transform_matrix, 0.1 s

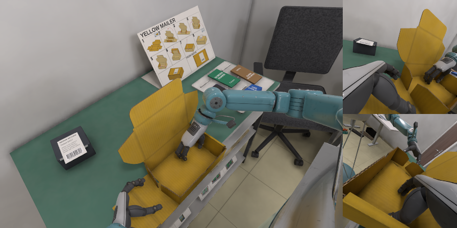R 447 -143 818, 1 -2 -100, 15 99 -2, 61, tips 15 9 124, 21 85 125, 4 85 125. L 430 80 849, -12 -86 -50, -99 14 0, 83, tips 15 2 125, 21 -96 126, 4 -95 125. Base. Camera 179 178 1471, 52 -45 -73, -71 -71 -6
right matrix: -0.989 0.147 0.006 0.447 0.147 0.989 -0.016 -0.143 -0.008 -0.015 -1.000 0.818; gripper: 0.061; thumb: 0.015 0.009 0.124; index: 0.021 0.085 0.125; middle: 0.004 0.085 0.125
left matrix: -0.071 -0.990 -0.119 0.430 -0.497 0.139 -0.857 0.080 0.865 -0.002 -0.502 0.849; gripper: 0.083; thumb: 0.015 0.002 0.125; index: 0.021 -0.096 0.126; middle: 0.004 -0.095 0.125
base: 0.000 0.000 0.000

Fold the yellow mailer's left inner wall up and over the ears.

right matrix: -0.989 0.145 -0.010 0.444 0.146 0.988 -0.057 -0.147 0.002 -0.057 -0.998 0.805; gripper: 0.060; thumb: 0.016 0.010 0.124; index: 0.022 0.084 0.125; middle: 0.004 0.084 0.126
left matrix: -0.204 -0.976 -0.074 0.421 -0.502 0.169 -0.848 0.105 0.840 -0.136 -0.525 0.851; gripper: 0.074; thumb: 0.015 -0.006 0.125; index: 0.021 -0.091 0.126; middle: 0.004 -0.092 0.125
